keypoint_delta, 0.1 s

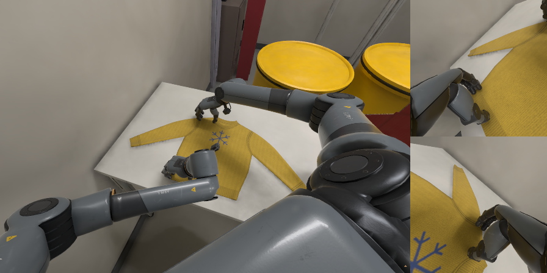R 10 633 587, 0 100 1, -94 -1 34, 52, tips 17 13 123, 27 81 125, 6 81 124, -16 81 121. L -88 637 307, 0 100 0, 89 0 -46, 52, tips 17 -13 124, 27 -81 125, 6 -81 124, -16 -81 121. Base. Head -29 53. Camera 660, 0 80 61, 100 0 0

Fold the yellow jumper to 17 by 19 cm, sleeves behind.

R500505500504500499496500502t500500500i500500500m500500500r500500500 L500505499504500498496500502t500500500i500500500m500500500r500500500 B500500500
